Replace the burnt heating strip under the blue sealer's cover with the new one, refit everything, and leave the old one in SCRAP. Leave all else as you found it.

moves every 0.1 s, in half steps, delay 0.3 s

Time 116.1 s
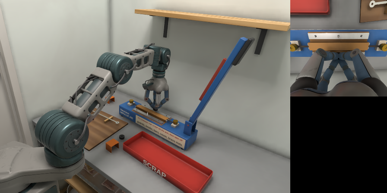C526 R525621474500600500473500596005t500488654i512500654m500512654r488500654e482556416

R500504500500394500500
R500504500500394500500
R500504500500394500500
R500504500500418500500
R500504500500460500500
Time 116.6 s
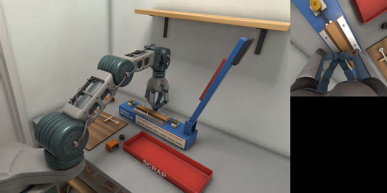C526 R525621474500600500405500530005t500488654i512500654m500512654r488500654e483558416

hold
hold
R500504500498500501500
Rt500506496i487500491m500487492r513500492
Rt500496501i501500499m500501500r499500499
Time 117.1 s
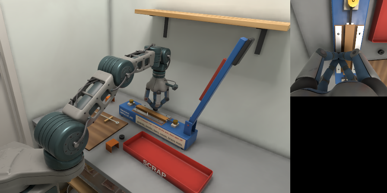C526 R525621474500600500400500492005t500488654i512500654m500512654r488500654e483558415

Rt500489503i511500503m500511503r489500503
Rt500487504i513500504m500514504r487500504
Rt500488504i512500504r488500504
R500500500502504499500t500496502i506500502m500505502r495500502
R500498500502516499500t500501500i502500500
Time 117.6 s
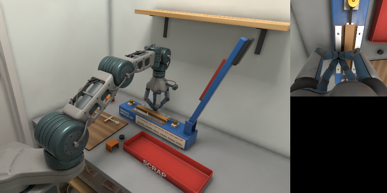C526 R525622474499600500400499492022t500478656i520500656m500520656r480500656e483559416

R500498500500532500500t500502499
R501500502500554500500
R500500500499574498500e496502505
R500500500500586500500
R500502500500590500500
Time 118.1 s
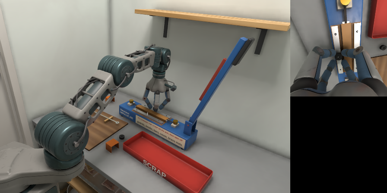C526 R525622474500600500401500516030t500476657i525500657m500525658r475500658e482558416

R500502500500592500500
R498502501500592500500
R500500500500590500500
R502502499500582500500
R500506500500562500500
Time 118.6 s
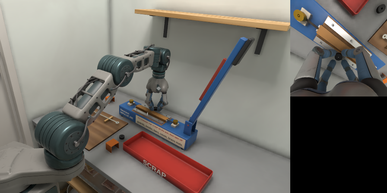C526 R525622474500600500445500584030t500476657i525500657m500525658r475500658e482557416

R499508498500540500500
R500506500500518500500
Ri500500501
R499506503500500500500t500499501
hold
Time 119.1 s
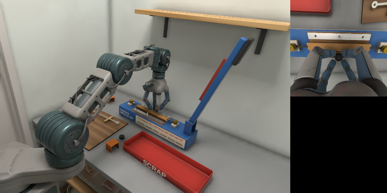C526 R525623474500600500492500600029t500476657i524500657m500525658r475500658e482556416

R501506502t500504501i496500501m500493500r507500500
Rt500511500i489500500m500487499r513500499
Rt500505500i495500500m500495499r505500499
Rt500502498i495500497m500494496r506500496
Rt500505496i492500495m500490494r510500494
Rt500506496i490500494m500489494r511500494
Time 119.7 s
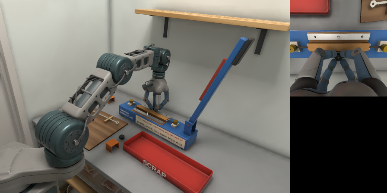C526 R525623474500600500492500600019t500481658i519500658m500520659r480500659e482556417

Ri491500495r510500495
hold
R500500500
R500492500
R500482500
R500474500
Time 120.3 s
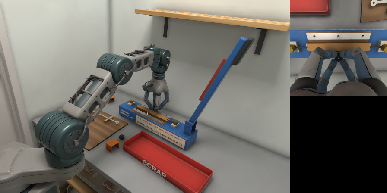C526 R525623474500600500492500600018t500481656i519500656m500519657r481500657e482556416

R500474500
R500484500
hold
hold
hold
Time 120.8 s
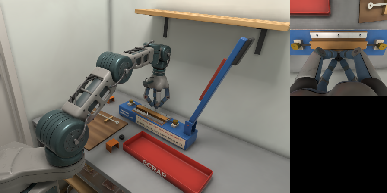C526 R525618474500600500492500600018t500481656i519500656m500519657r481500657e481555417

R495488496
R486478487
R464490470e483474459
R444510454
R432514442
R427512440
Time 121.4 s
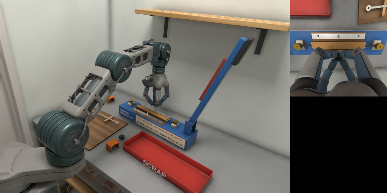C526 R522615472500600500492500600018t500481656i519500656m500519657r481500657e479552412

R432528444
R442552450
R450568457
R452572460
R460568465
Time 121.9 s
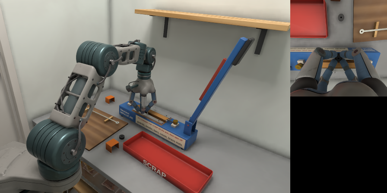C526 R505622458501600500492500600018t500481656i519500656m500519657r481500657e469542395

R468560472
R479544484
R492530493
R499516498e502512499
hold
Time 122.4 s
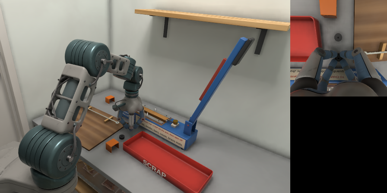C526 R494640449500600500492500600018t500481656i519500656m500519657r481500657e466541391

hold
hold
hold
hold
Rt500503499i496500498m500495498r505500498
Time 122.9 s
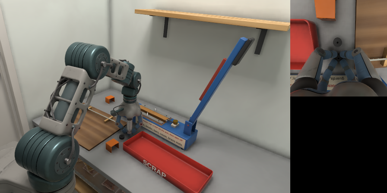C526 R493642448500600500492500600018t500481656i519500656m500519657r481500657e466543391

Rt500501500i499500500m500501500r499500500
Rt500498500i502500500m500502500r498500500
Rt500496500i504500500m500504500r496500500
Rt500489500i511500500m500511500r489500500
Rt500489500i511500500m500511500r489500500
hold
Rt500496500i504500500
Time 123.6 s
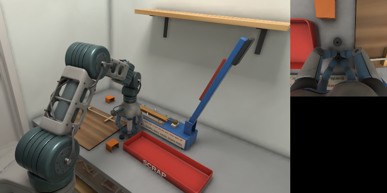C526 R493642448500600500492500600029t500476657i524500657m500524657r476500657e466543391

Rt500499501i502500501
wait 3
R500498500
R500494500
R500492500
R500490500
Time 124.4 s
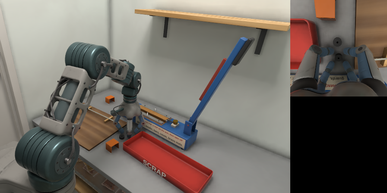C526 R493642448500600500492500600045t500468658i532500658m500532657r468500657e466543391

R500486500
R500480500
R505468504
R514450513
R529436523
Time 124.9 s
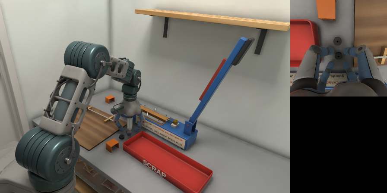C526 R493639448500600500492500600045t500468658i532500658m500532657r468500657e466542390

R545434534
R556440542
R562448548
R565464550
R566486552
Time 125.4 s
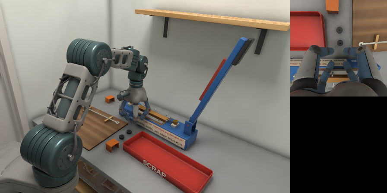C526 R503623455500600500492500600045t500468658i532500658m500532657r468500657e469541393

R561502546
R545506534
R525504520
R510502510
hold
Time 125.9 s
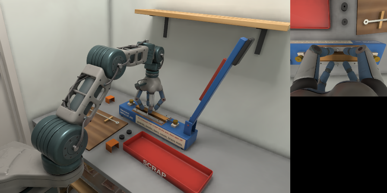C526 R518619467500600500492500600045t500468658i532500658m500532657r468500657e478549408

hold
hold
R499510498
R499520498
R499524498e503512498
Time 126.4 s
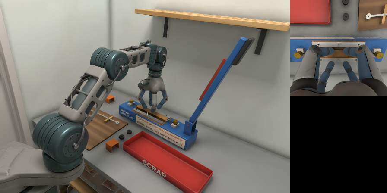C526 R520619468500600500492500600045t500468658i532500658m500532657r468500657e478550409

R500522500
R500512500
hold
hold
hold
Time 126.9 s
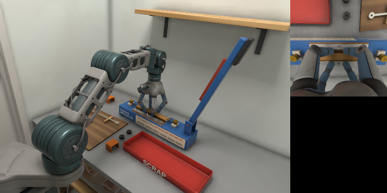C526 R520624468500600500492500600045t500468658i532500658m500532657r468500657e479552409

Rt500506500i494500500m500495500r505500500
Rt500512500i488500500m500489500r511500500
Rt500513500i488500500m500489501r511500501
Rt500499500m500495501r511500501
Rt500506497i491500497m500492497r508500497
Rt500509496i489500495m500489495r511500494
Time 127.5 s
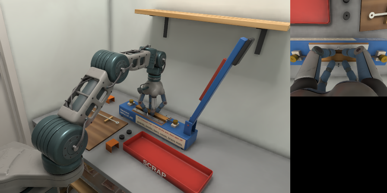C526 R519624468500600500492500600029t500477658i524500658m500525658r475500658e479552409

Rt500510497i487500494m500488494r512500493
Rt500511496i486500493m500487494r513500493
R500504500i485500492m500486493r514500493
R500496500t500512495i484500492m500484493r516500493
R500488500t500513495i483500492m500483492r517500492
R500480500t500514494i481500491m500482491r518500491
R500476500i480500490m500481490r519500490
R500476500
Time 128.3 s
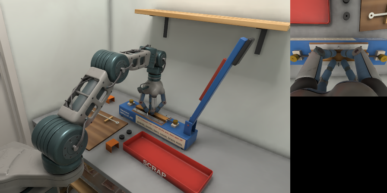C526 R519623468500600500492500600027t500478658i522500658m500524658r476500658e479551409

R500476500
R500480500
R500484500
R500490500
hold
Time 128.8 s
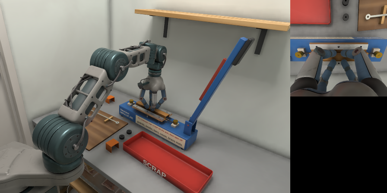C526 R519617468500600500492500600027t500478658i522500658m500524658r476500658e478550409

hold
hold
R495486498
R485478497
R457488492500498500500
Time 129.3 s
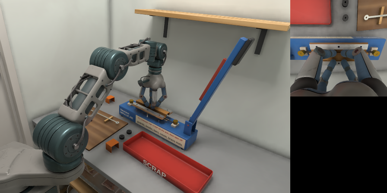C526 R519615468500600500492500600027t500478658i522500658m500524658r476500658e478550409

R429506485
R408508479500496500500
R398508478
R393512478501496502500
R393520478499496503500
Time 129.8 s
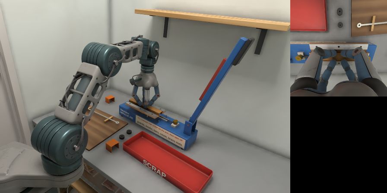C526 R506614465501600500490500599027t500478658i522500658m500524658r476500658e471543402

R396530479499496503500
R399538479498496501500e464492472
R400540478500496500500
R399540477501496502500
R399540479499496503500
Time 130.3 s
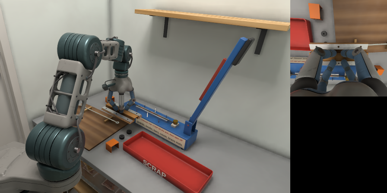C526 R477621460501600500487500599027t500478658i522500658m500524658r476500658e459537392

R402540482498496501500
R414538482500496500500
R431534484501496502500
R457530490
R482528496
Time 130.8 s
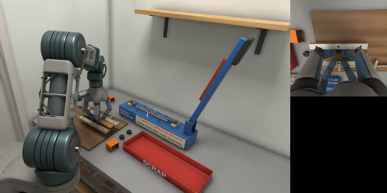C526 R451632454501600500483500599027t500478658i522500658m500524658r476500658e450535389

R496516500
hold
R502500499
hold
hold
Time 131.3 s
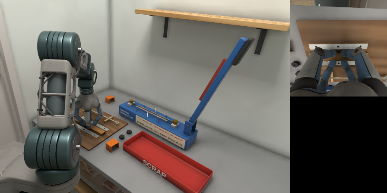C526 R445638453500600500482500598027t500478658i522500658m500524658r476500658e448536391

R500500500
Rt500512494i483500491m500483492r517500492
Rt500503497i493500496m500493496r507500496
Rt500493499i506500499m500504499r496500499
Rt500490500i510500500m500509500r492500500
Rt500489501i511500501m500510501r491500501
Rt500495501i507500501m500506501
Rt500499500i502500500m500502500r498500500
hold
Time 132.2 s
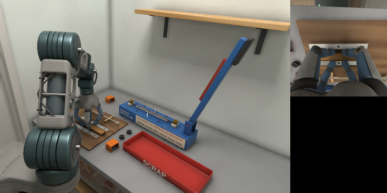C526 R445638453500600500482500598043t500469657i530500658m500531657r470500657e448536391

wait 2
R500494500
R500486500
R513474499500512500500
R536462498500534500500
R563462497500560500500
R587472495500582500500
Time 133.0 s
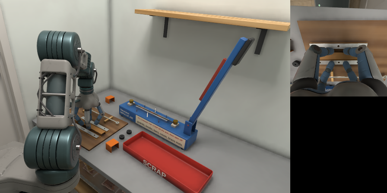C526 R445636453500600500483500599046t500468658i532500658m500533657r468500657e448535389

R602482493498596501500e531508489
R606484493500602500500e532512491
R605484491499602498500
R603484492499602498500
R604486494500602500500
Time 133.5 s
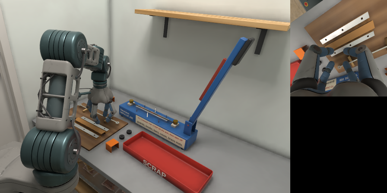C526 R466628451499600500550500587046t500468658i532500658m500533657r468500657e456535386

R604486494500602500500
R604484494500600500500
R604484494499600498500
R604484494499602498500e543520515
R604484494501602497500e546526516
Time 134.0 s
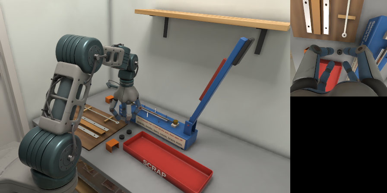C526 R495623449499600500600501509046t500468658i532500658m500533657r468500657e466538388

R605486491501602497500
R604486494500600500500
R603486495500600500500
R600488494499598498500
R587492495499586498500
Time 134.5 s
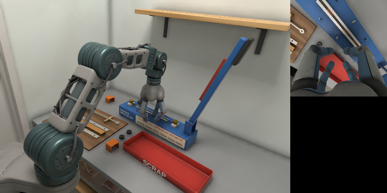C526 R523619447499600500565500424046t500468658i532500658m500533657r468500657e480545393

R565496497501564497500
R540498498501538497500e522524510
R515496498499516498500
hold
hold
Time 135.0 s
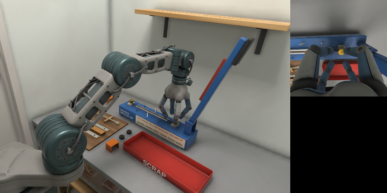C526 R545617446499600500496500400046t500468658i532500658m500533657r468500657e491552400

hold
Rt500510500i495500500m500489500r510500500
hold
Rt500505500i495500500m500495500r505500500
Rt500503500i494500500m500497500r504500500
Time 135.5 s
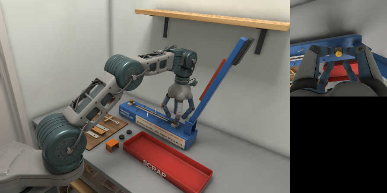C526 R546616445500600500492500400045t500468658i532500658m500532657r468500658e491553400

Ri495500500m500498500
Rt500504499i496500498m500495498r505500498
Rt500501500i498500500m500499500r501500500
hold
R500500500500510500500i499500501
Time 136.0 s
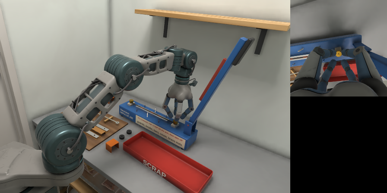C526 R546616446500600500493500400026t500478658i524500658m500523657r478500658e491553400

R500500500500526500500
R500500500500544500500
R498500501500564500500
R498504501502562499500
R498512501500542500500
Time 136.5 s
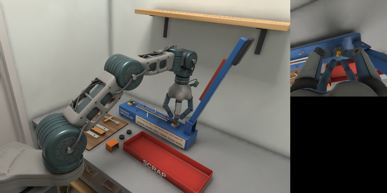C526 R546617446500600500474500403024t500478658i522500658m500522657r478500658e491553400

R500518500500520500500
R501524502
R502520499500502500500
R499510498
hold
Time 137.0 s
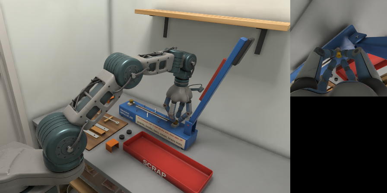C526 R546620446500600500444500417024t500478658i522500658m500522658r478500658e490552400

R500500500
hold
Rt500505500i494500500m500490500r505500500
hold
Rt500506500i494500500m500494500r506500500
Rt500502499i498500499m500497498r501500499
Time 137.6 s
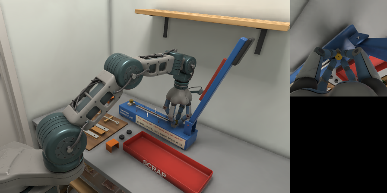C526 R546622446500600500444500417024t500479658i522500658m500522658r478500658e490552400

Rt500514493i480500489m500479488r519500490
Rt500509494i486500492m500484491r512500493
Rt500505497i492500496m500490495r505500497
Rt500501500i496500499m500495498r503500499
R499504503500490500500t500502500i495500498m500493497r504500498
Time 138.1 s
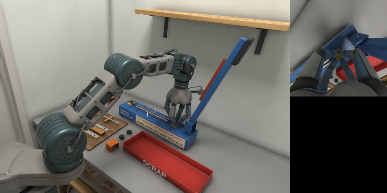C526 R546621445500600500444500417006t500487656i513500656m500512656r488500655e490552400

R499504503500474500500t500503499i494500497m500492497r506500498
R501506502500456500500t500504498i492500496m500491496r507500497
R501506502500442500500i491500495m500490495r508500496
R501506502500426500500t500505497i490500495m500489494r509500495e504510495
R501506502500406500500t500506497i489500494m500488493r510500494
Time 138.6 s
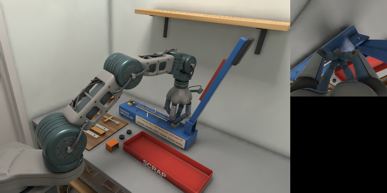C526 R546621445500600500455500411004t500488655i512500655m500511656r488500655e490552400

R499506503500392500500i488500493m500486492r511500493
R499506503500386500500t500507496i487500492r512500493e504512495
R499506503501386502500t500508496i485500492m500484491r513500493
R499506503501386502500t500509495i484500491m500483490r514500492
R499506503500386500500i483500490m500482489r515500491
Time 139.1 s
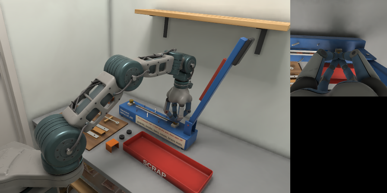C526 R546621445501600500533500406004t500488655i512500655m500511656r489500655e491554399

R499506503500386500500t500510494i482500489m500481488r517500490
R499506503498386501500
R498506501498386501500t500512493i480500487m500479486r519500488e503518498
R498506501501386502500
R498506501501386502500t500513493i478500486m500477485r521500487
